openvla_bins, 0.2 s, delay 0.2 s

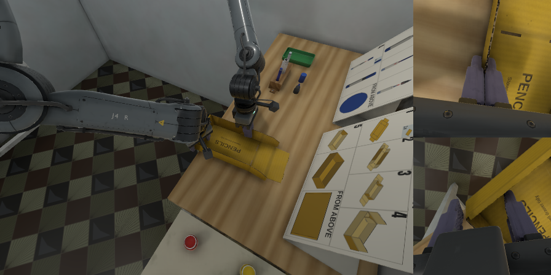R -27 16 716, 6 32 95, 80 -58 15, 57. L 157 -18 738, 23 64 74, -44 74 -50, 5. Base. Camera 1445, -4 -54 -84

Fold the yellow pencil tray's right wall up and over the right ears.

128 124 131 145 137 149 102 128 128 128 128 128 128 0 128 128 128
